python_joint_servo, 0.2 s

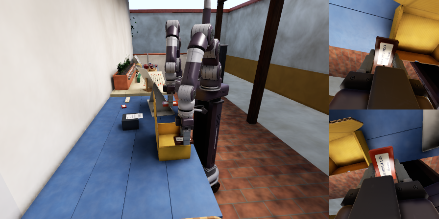R joints -50 9 36 107 -1 28 81, 268 53 967, 1 -1 -100, -51 -86 0, 56. L joints 28 35 21 95 0 29 -56, 414 378 917, 0 -1 -100, -46 -89 1, 53. Torso joints 748. Base. Camera 851 878 1344, -50 -77 -39, -83 55 -1
right.servo_j([-0.866, 0.159, 0.636, 1.866, -0.024, 0.480, 1.417])
right.gripper.move(0.056)
left.servo_j([0.491, 0.613, 0.362, 1.664, 0.006, 0.509, -0.972])
left.gripper.move(0.053)
torso.move(0.748)
base.move(0.000, 0.000, 0.000)

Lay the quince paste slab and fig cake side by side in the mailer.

right.servo_j([-0.897, 0.357, 0.595, 1.658, -0.003, 0.522, 1.413])
right.gripper.move(0.052)
left.servo_j([0.491, 0.612, 0.362, 1.665, 0.007, 0.510, -0.972])
left.gripper.move(0.049)
